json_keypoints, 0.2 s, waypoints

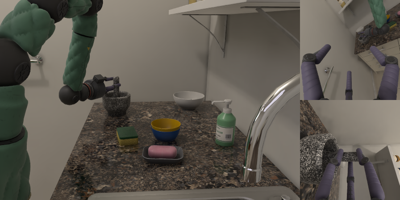R 563 -397 140, 79 -62 -3, 33 38 87, 39. L 497 79 330, 26 -96 -14, -95 -23 -20, 102. Camera -611 -480 410, 96 -6 -28, -7 -100 0
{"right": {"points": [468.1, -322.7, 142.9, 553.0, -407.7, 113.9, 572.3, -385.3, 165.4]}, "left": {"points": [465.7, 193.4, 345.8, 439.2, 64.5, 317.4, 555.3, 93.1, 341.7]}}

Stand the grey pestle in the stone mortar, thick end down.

{"right": {"points": [468.1, -322.4, 143.1, 550.6, -410.2, 107.9, 574.6, -382.4, 171.7]}, "left": {"points": [465.9, 193.5, 345.6, 439.4, 64.6, 317.2, 555.5, 93.2, 341.6]}}
